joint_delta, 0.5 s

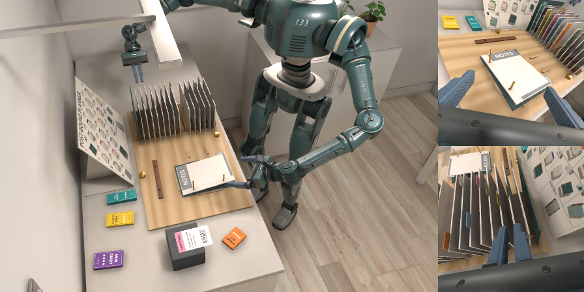R joints 68 78 -93 63 -30 63 -97, 467 -490 193, 38 63 -68, 84 -53 -2, 10. L joints 56 46 -80 72 143 -43 93, 548 146 149, 24 -85 -46, -95 -30 7, 110. Torso joints 491. Base. Camera 1266 677 1199, -53 -46 -72, -67 74 2

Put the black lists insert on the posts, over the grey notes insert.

R423464513400605535375500 B500500500
